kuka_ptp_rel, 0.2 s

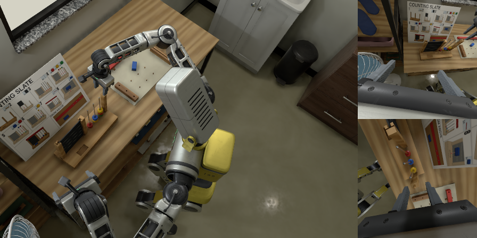R joints 118 35 -110 89 -67 85 -16, 485 -161 1033, 3 5 -100, 91 -42 0, 42. L joints 80 74 -30 113 -75 97 7, 396 302 1186, 52 -38 -77, -58 -81 0, 110. Torso joints 377. Base. Camera 177 506 2232, -5 -47 -88, -95 -25 18

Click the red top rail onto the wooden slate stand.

R: PTP_REL {A1 -0.27, A2 6.44, A3 -2.02, A4 1.36, A5 -1.50, A6 -1.37, A7 -5.51}
L: PTP_REL {A1 -0.04, A2 0.06, A3 0.02, A4 -0.03, A5 0.04, A6 -0.03, A7 -0.06}
